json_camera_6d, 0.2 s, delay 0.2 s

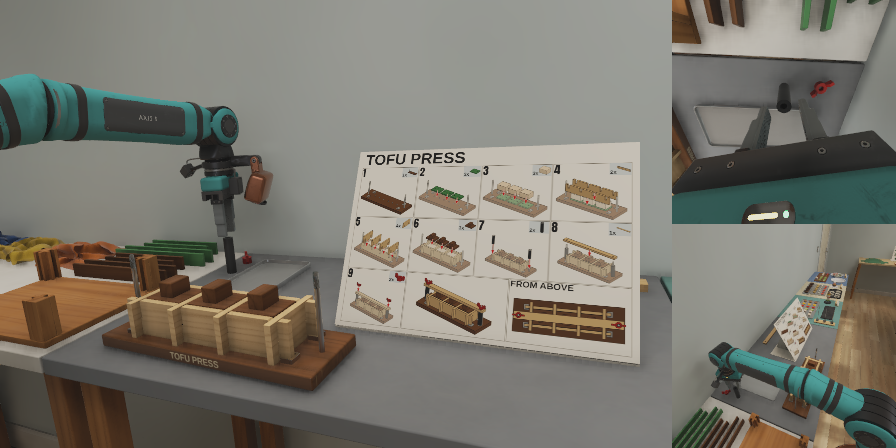R -245 11 1110, 7 97 21, 14 -22 96, 40. Base. Camera 1185, -7 -97 -22
{"arm": {"position": [-0.245, 0.011, 1.110], "rotation": [-0.987, 0.040, 0.157, 0.145, -0.221, 0.965], "gripper": 0.040}, "base": [0.000, 0.000, 0.000]}

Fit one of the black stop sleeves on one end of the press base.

{"arm": {"position": [-0.242, 0.040, 1.116], "rotation": [-0.987, 0.040, 0.157, 0.144, -0.227, 0.963], "gripper": 0.040}, "base": [0.000, 0.000, 0.000]}
